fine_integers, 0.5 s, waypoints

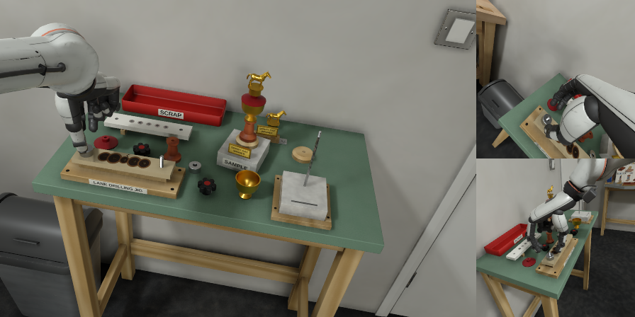R 686 84 961, 5 2 -100, 90 43 6, 49, tips 21 31 177, 34 101 178, 9 102 178, -14 57 94, -30 55 84. Camera 79 -402 1513, 76 18 -62, 31 -94 11
68563,8406,96057,16598,26272,727,4919,2106,3137,17671,3365,10150,17804,851,10222,17842,-1386,5716,9406,-3008,5527,8420

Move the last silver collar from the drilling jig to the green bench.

68448,8437,94337,16548,26312,701,3831,2106,3637,17671,3365,9650,17804,851,9622,17842,-1391,5724,9400,-2987,5549,8385
